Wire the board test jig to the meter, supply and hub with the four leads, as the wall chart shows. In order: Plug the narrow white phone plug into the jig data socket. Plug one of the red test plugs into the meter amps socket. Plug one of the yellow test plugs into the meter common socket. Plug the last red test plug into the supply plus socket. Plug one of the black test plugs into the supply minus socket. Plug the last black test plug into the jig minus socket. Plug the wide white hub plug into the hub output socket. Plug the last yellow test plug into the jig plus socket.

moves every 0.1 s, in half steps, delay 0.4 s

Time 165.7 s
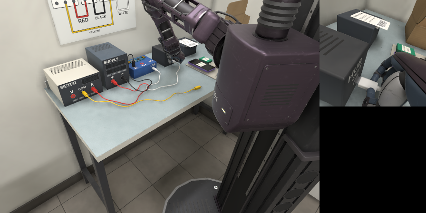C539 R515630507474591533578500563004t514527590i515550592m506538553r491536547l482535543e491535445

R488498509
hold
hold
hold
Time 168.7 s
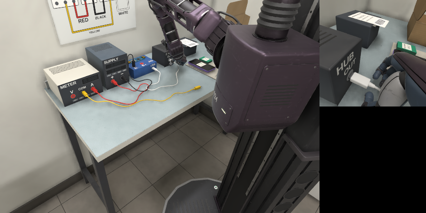C539 R517631505468587537575500566014t513521590i514559592m505536561r492534552l481533548e496535450

Rt500497502i500498502l500500501
Rt500499501i500498501
Ri500499500
Rt501511495i502489494m500500498r500500498l500500498
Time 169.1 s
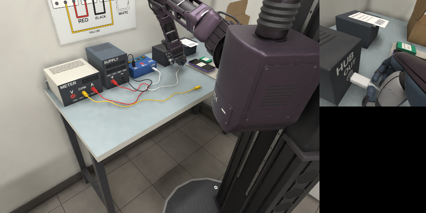C539 R517631505468587537575500566000t515530588i516550589m505536561r492534555l482533549e496534450

Rt502514492i503486491m500500497
R498498499t501509496i501490495r500500497l501500498
R495496504m501500497l501500498
R491494506t501506498r500500498
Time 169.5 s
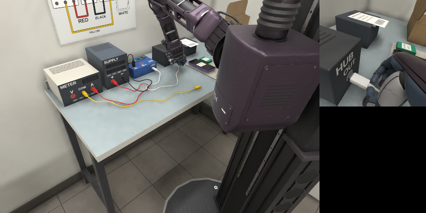C539 R517631505468587537575500566001t515529590i516549592m505536563r492534556l482533550e496534450

Rt501505498m500500497r500500498l500500498
R491496506i501493496r500500498l500500498
Rt501504499i501494497m500500497r500500498
Rt501502500r500500498l500500498
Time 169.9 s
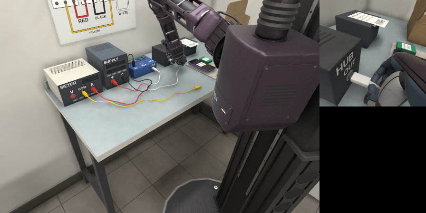C539 R517631505468588537576500566000t514533588i516546591m505536559r492534553l483533548e496534449

Rt502501500i501496498m500500498r500500498
R488498506t501500501i500497499m500501499r500501499l500501499
R483498510499498502500t501499501m500501500
R478498513i500498499m500501502r500501501l500501501
